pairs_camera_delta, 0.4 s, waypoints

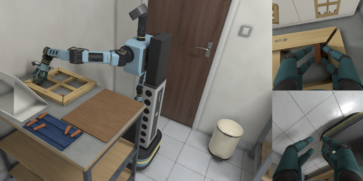R 24 165 2115, -8 85 53, 44 50 -74, 20, tips 19 -18 131, 19 18 131, -19 18 131, -19 -18 131. L -705 -70 1411, -40 91 8, -77 -39 51, 27, tips 19 22 131, 19 -21 131, -19 -16 133, -19 16 133. Base. Camera 1634, 8 -84 -53

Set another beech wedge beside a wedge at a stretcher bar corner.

R: grip=+1 thumb thumb_x=+0 thumb_y=+0 thumb_z=+0 index index_x=+0 index_y=+0 index_z=+0 middle middle_x=+0 middle_y=+0 middle_z=+0 ring ring_x=+0 ring_y=+0 ring_z=+0 | L: position x=-6 y=+4 z=-8 grip=-1 middle middle_x=+0 middle_y=+14 middle_z=-4 ring ring_x=+0 ring_y=-13 ring_z=-5 | base forward=+0 left=+0 turn_left=+0.0
